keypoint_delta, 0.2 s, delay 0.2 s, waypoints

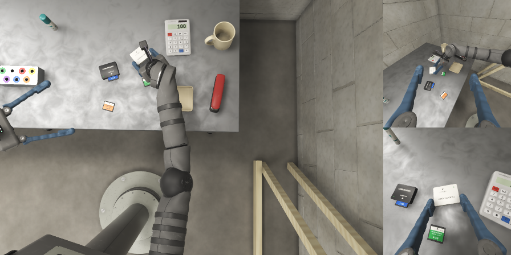R -181 1068 357, -37 78 49, 79 -1 62, 68. L -359 751 115, 75 48 46, 42 19 -89, 124. Camera 1102, 0 100 8, 100 0 0

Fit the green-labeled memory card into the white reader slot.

R531457467509503502486495499 L558532563435566449539524464
